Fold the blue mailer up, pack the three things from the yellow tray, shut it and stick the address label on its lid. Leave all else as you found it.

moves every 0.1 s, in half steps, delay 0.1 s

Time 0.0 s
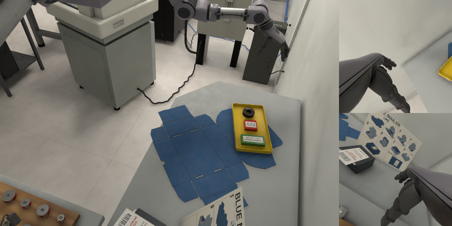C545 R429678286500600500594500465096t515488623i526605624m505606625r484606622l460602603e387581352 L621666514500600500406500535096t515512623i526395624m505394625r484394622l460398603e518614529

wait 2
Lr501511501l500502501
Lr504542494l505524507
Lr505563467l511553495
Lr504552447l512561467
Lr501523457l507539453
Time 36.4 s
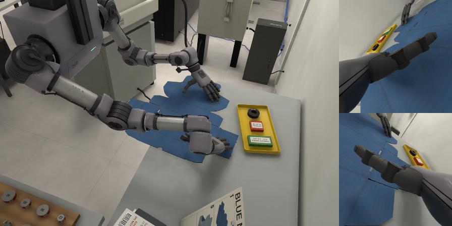C545 R542723412500600499566501575096t620530546i530639602m505654601r480642600l456622586e453670420 L542725512506600495431507572096t620470546i530358599m505345600r480358600l456378586e448694560

R490522526r500496504 L482524524511496513500i499509509r501508508
Rm500497503r501495505 Lm500506507
Rm500501499r501495506
R482512515m500503496 L486516513i499508508m500506508r501509508
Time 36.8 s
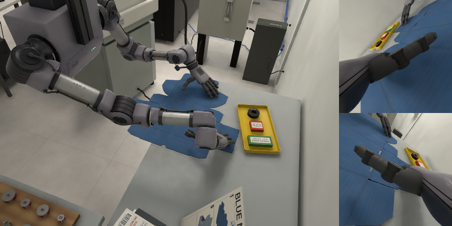C545 R545723416500600499563501578096t620530546i530639602m505654602r480641601l456622586e456666420 L541725516506600495429508570096t620470546i530359600m505346601r480358601l456378586e446692565

R483474514m500503495 L486478513i499507507m500507508r501510509
R486442513m500503495r500497503 L486446513i499506506m500508508
R494450506i500501500m500503496r500503497 L494454506i500501501m500501501
R503478499i500503497m500503496 Li500497497m500496496r500496496
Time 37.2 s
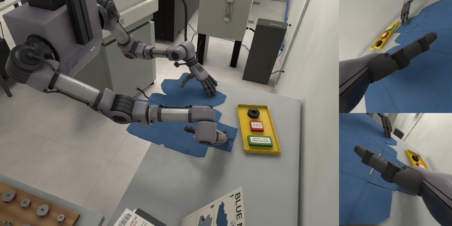C545 R542717418496600497562505578096t620530546i529636605m505655600r481637606l456622586e456666423 L538720518502600499428503570096t620470546i529365606m505352608r481367608l456378586e449690567

Rm500501498r500503496 L500498496i500496496m500495494r499493494
R497502501499498502500m500499501r500502497 Lm500497496r499493494
Rm500497503r500501498
Rm500496504r500499500
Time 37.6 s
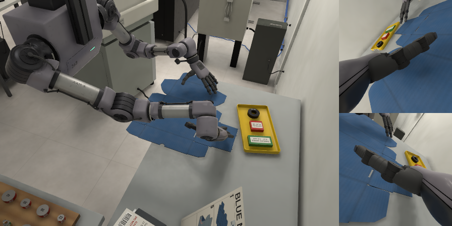C545 R543714418495600495561507579096t620530546i530639602m505657598r480641602l456622586e457665423 L539717518501600500428500570096t620470546i530362603m505348603r481361604l456378586e451690567

Lr500499499
Rm500499502r500499501
L501500498
hold
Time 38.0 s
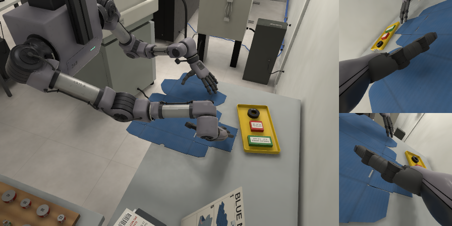C545 R543714418495600495561507579096t620530546i530639602m505653601r480640602l456622586e457665423 L539717518501600500428500570096t620470546i530361602m505347602r480360602l456378586e451690567

L503500499
hold
hold
Lt497508515i498514512m500521516r502524515l504519514
